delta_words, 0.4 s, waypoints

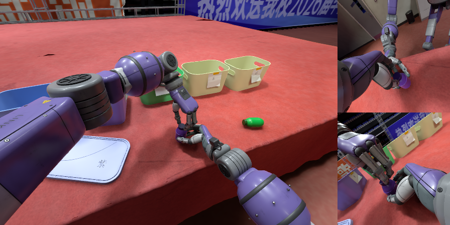R 54 435 405, -84 39 37, 40 -1 92, 37, tips 14 19 124, 21 71 125, 5 72 125, -13 66 121. L 53 384 408, 0 100 1, -74 0 67, 19, tips 14 -28 124, 24 -65 126, 6 -59 124, -10 -43 56. Camera 477, 0 63 78, 100 0 0

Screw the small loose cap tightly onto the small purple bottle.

R right 1 down 4 tipaway 0 close 15t502540486i499478493m500488497r501494498 L left 2 down 1 near 4 ccw 11 open 7t501504500i500495500m500494500r500500501
